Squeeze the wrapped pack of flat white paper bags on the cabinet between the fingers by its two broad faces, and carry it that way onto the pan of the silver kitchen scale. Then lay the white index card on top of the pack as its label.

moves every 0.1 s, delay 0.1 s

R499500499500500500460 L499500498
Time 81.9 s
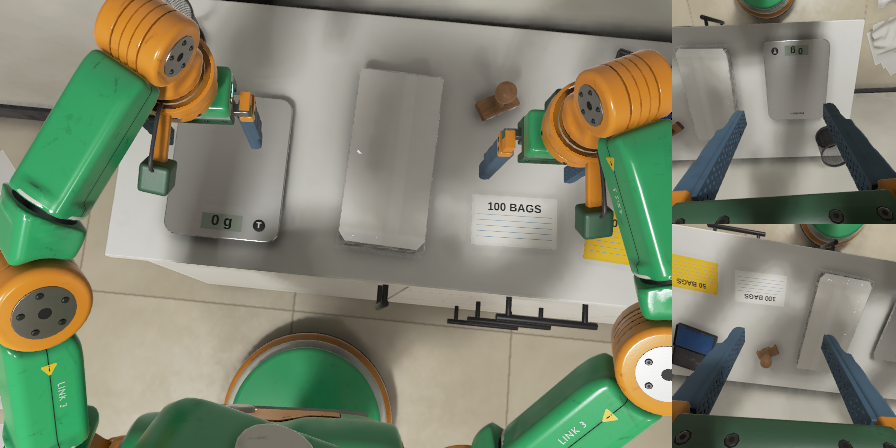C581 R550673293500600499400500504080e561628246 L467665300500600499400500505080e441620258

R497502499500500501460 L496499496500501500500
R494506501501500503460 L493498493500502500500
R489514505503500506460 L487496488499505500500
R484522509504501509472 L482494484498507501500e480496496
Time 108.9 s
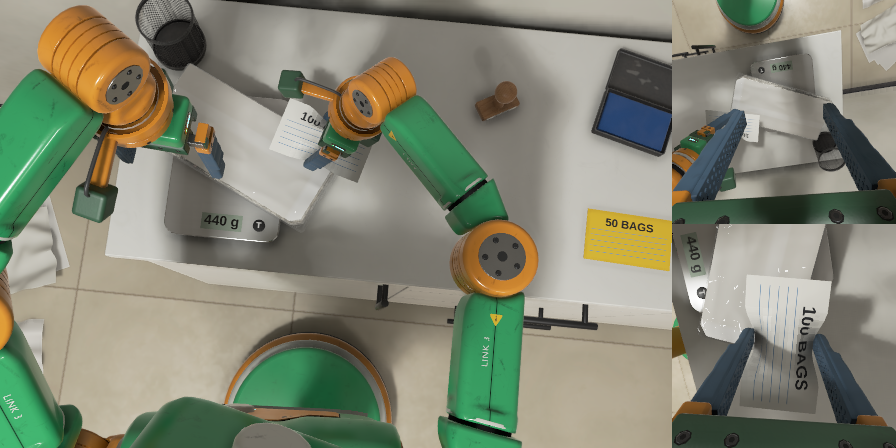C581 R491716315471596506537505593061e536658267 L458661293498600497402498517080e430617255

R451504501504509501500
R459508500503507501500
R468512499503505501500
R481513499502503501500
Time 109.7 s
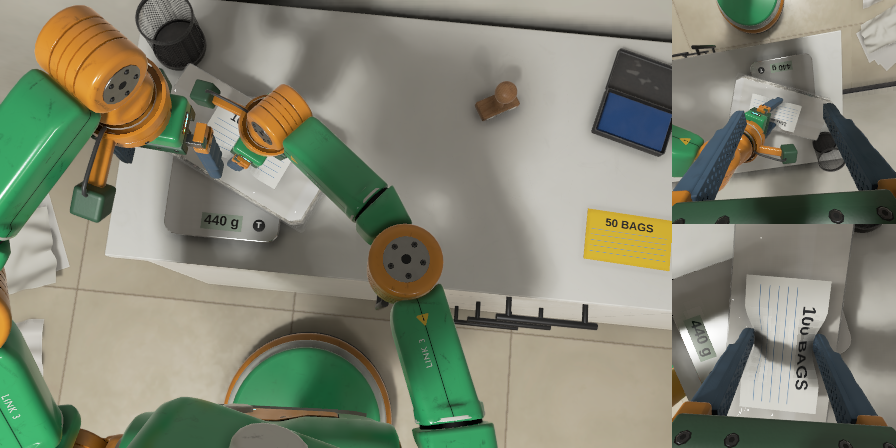C581 R468723316473595516550500587061e515661266 L458661293498600497402499517080e430617255

hold
hold
hold
hold
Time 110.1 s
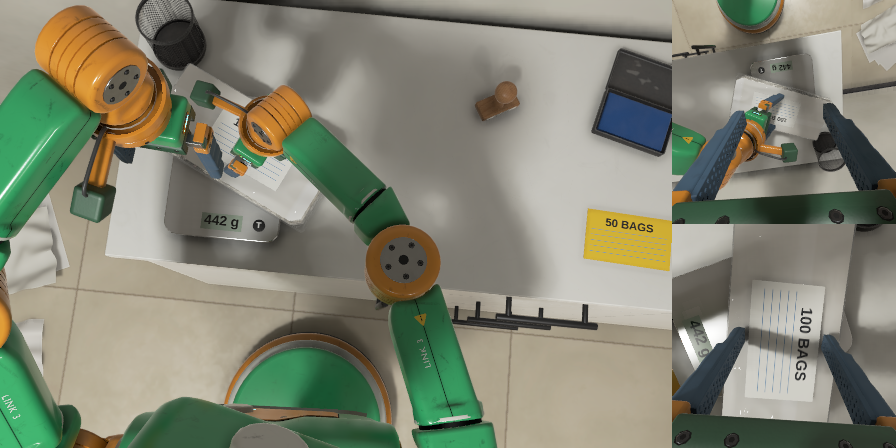C581 R468724316473595516550500587080e515661266 L458661293498600497402499517080e430617255

hold
hold
R503499497
hold
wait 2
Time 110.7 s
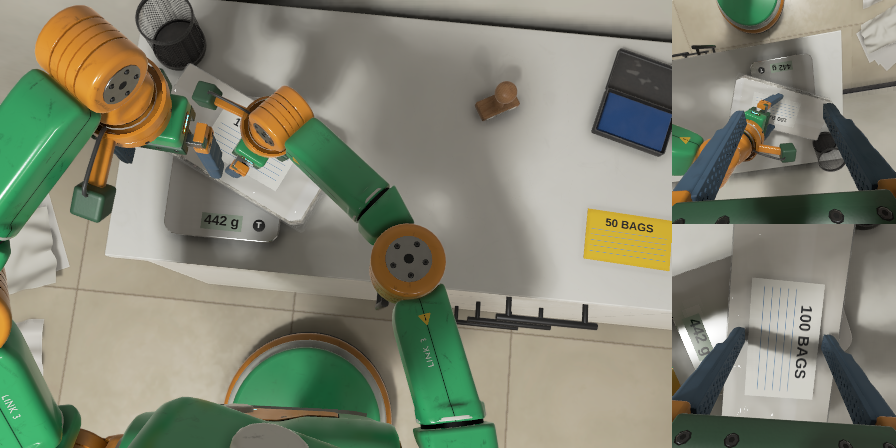C581 R468724316473595516550500587080e516661266 L458661293498600497402499517080e430617255

hold
R501496498
R501490498
R504481495499499500500
R509473492498499499500
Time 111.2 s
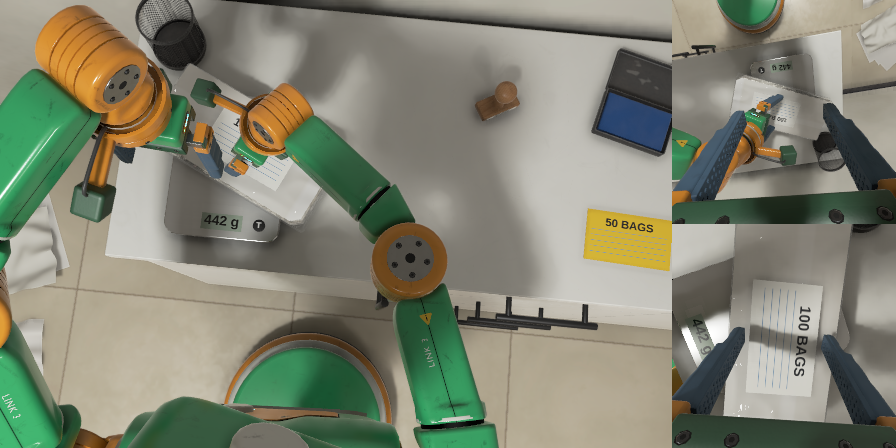C581 R468721316473595516550500587080e516660266 L458661293498600497402499517080e430617255

R516466487496499498500
R522463482495498497500
R525464480494498497500
R524467481494498497500
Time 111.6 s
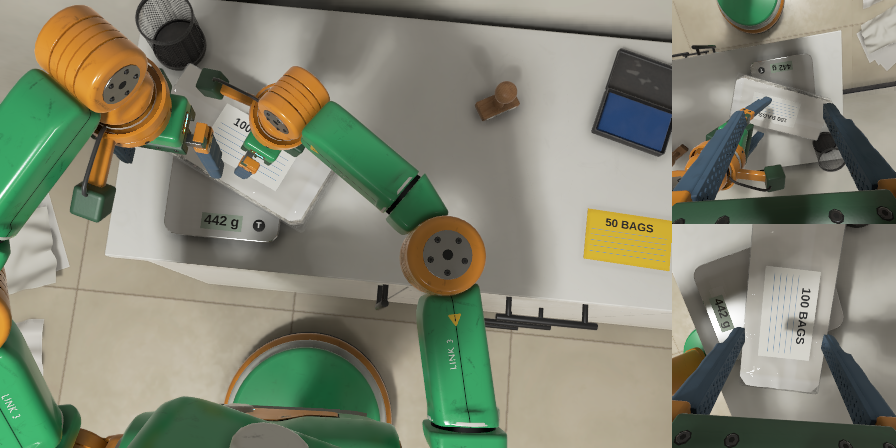C581 R474708312475596511548503588080e523653267 L458661293498600497402499517080e430617255

R518476485495499498500
R511486489496499498500
R506494494
R502498497
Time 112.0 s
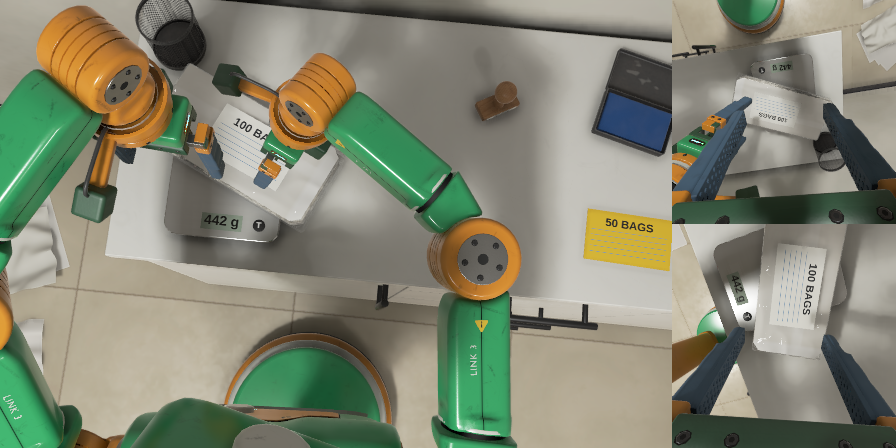C581 R481698306477597504547507588080e529647267 L458661293498600497402499517080e430617255

hold
hold
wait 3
R500500499
hold
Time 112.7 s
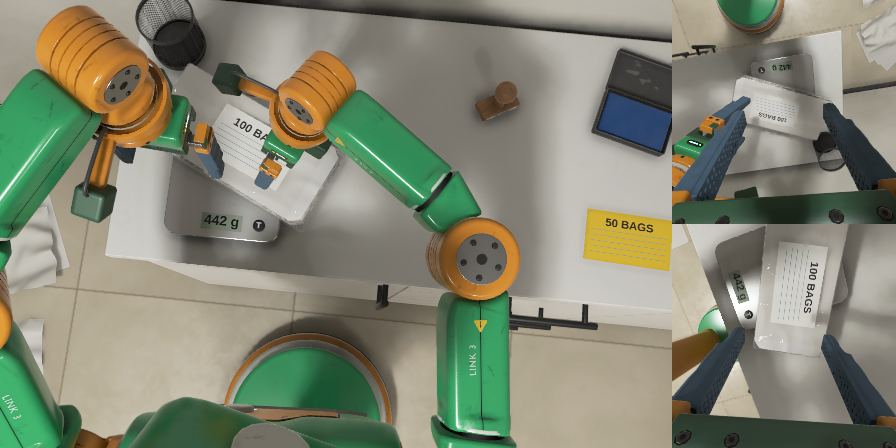C581 R481697306478597503546508588080e529647267 L458661293498600497402499517080e430617255

hold
hold
hold
hold
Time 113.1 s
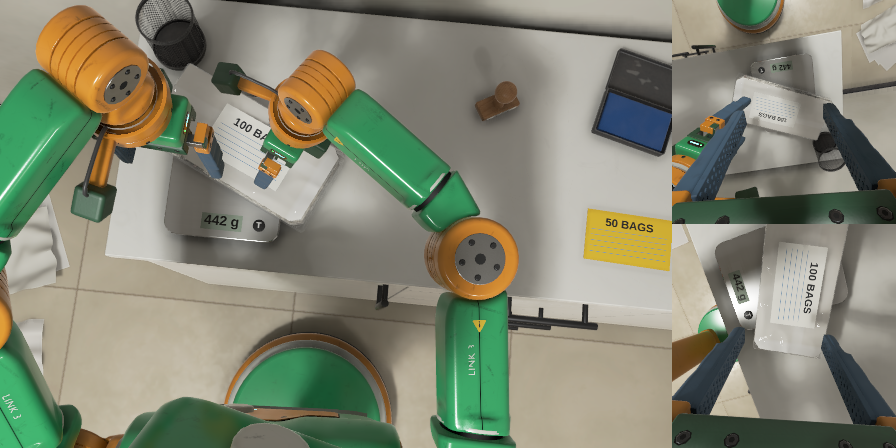C581 R481697306478597503546508588080e528647267 L458661293498600497402499517080e430617255

hold
hold
hold
hold
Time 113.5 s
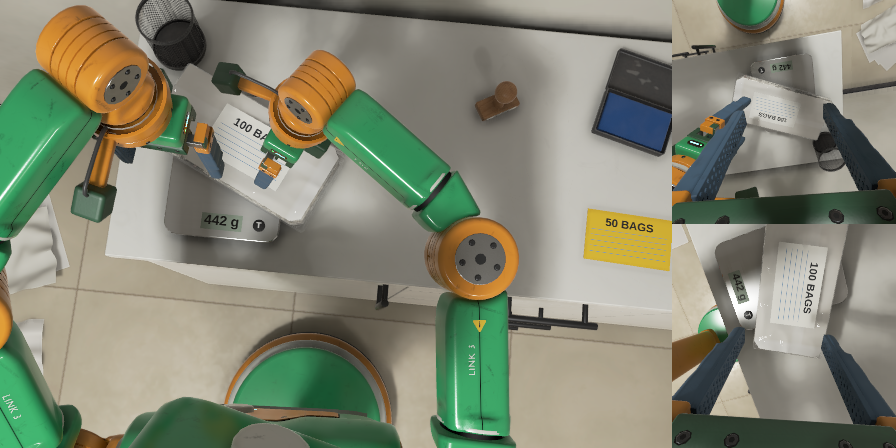C581 R481697306478597503547508588080e528647267 L458661293498600497402499517080e430617255

done
